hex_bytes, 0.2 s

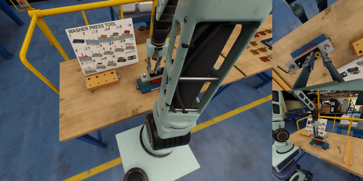R 94 478 440, -1 100 0, -100 -1 -7, 25. Base. Camera 625, 0 85 53, 100 0 0

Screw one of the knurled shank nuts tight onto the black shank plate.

80080080080080373AE19800800800
